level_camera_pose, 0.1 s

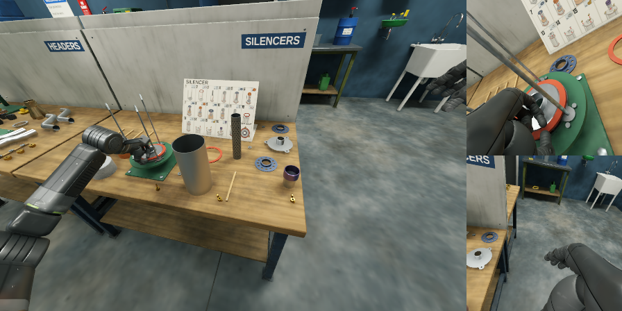R 421 134 332, -35 91 23, 55 0 84, 96, tips 15 -12 123, 21 106 124, 4 106 125, -13 107 122, -28 104 102. L -378 434 507, 0 100 8, 8 8 -99, 0, tips 18 -35 106, 19 -56 109, 7 -45 63, -10 -43 56, -21 -39 53. Base. Head 14 30. Camera 505, -3 64 77, 100 4 0
R605534333465591523555500584096t500500500i500500500m500500500r500500500l500500500 L406609377500600508508508401000t500500500i500500500m500500500r500500500l500500500 B500500500 E500500

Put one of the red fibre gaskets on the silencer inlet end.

L406609377499600508508508401000t500501500m500500501r500500499l501500500
